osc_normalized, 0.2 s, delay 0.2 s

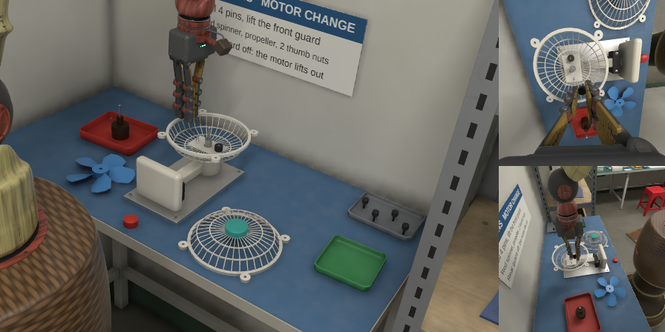R 553 155 953, -2 0 -100, -99 -12 2, 15. Base. Camera -216 -705 1565, 63 56 -54, 70 -71 9

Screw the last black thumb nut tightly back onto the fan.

[0.005, 0.001, -0.050, 0.000, 0.000, 0.000, 1.00, 0.000, 0.000, 0.000]
